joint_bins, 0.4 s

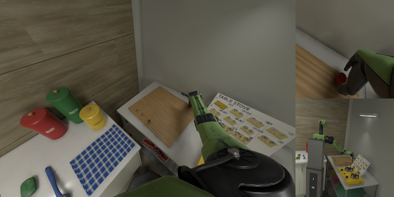R joints 34 34 37 -50 50, 546 -579 901, -1 0 -100, 44 -90 0, 28, tips 15 17 124, 15 76 125, 6 43 74, -10 40 66. Torso joints 860. Base. Head -18 48. Camera 125 -25 1614, 64 -21 -74, -31 -95 0

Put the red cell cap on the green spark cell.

134 126 109 144 120 74 128 128 128 128 128 128 128 128 128 128 128 128 128 128 128 128 128 128
